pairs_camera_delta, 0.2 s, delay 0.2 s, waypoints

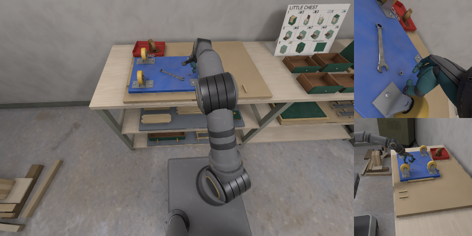R 89 -276 745, 10 50 86, -18 -84 51, 12, tips 15 22 90, 15 57 91, 5 36 62. Base. Camera 592, 0 -54 -84

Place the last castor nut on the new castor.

position x=-8 y=+7 z=+36 rotation rx=+0.1 ry=-0.3 rz=-0.3 grip=+1 thumb thumb_x=+0 thumb_y=+0 thumb_z=+0 middle middle_x=+0 middle_y=+0 middle_z=-1 | base forward=+0 left=+0 turn_left=+0.0
